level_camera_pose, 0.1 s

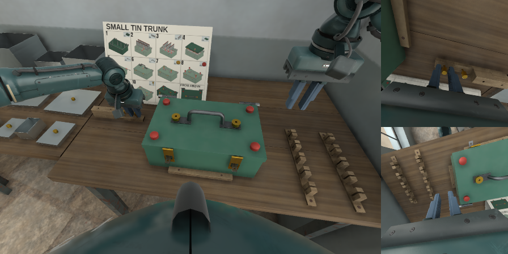R 250 262 310, 0 100 0, -99 0 14, 19. L -208 444 467, 3 97 25, -99 0 14, 18. Base. Head 0 48. Camera 1283, 0 74 67, 100 0 0
R563565328500600500401500514019 L448611367503597525401500514018 B500500500 E500500

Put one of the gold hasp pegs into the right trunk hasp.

L448611367503597525401500514000
